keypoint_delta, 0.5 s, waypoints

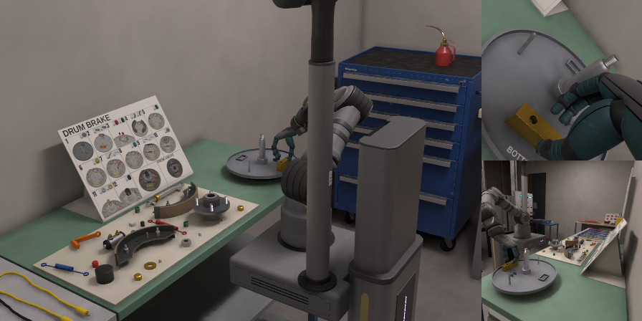R 121 757 1848, -1 100 -1, -84 0 54, 30, tips 13 18 105, 20 61 105, 5 60 105. Base. Camera 1689, -1 38 92, 100 3 0

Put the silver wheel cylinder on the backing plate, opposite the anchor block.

R500465500503500497496500502t500500500i500500500m500500500 B500500500
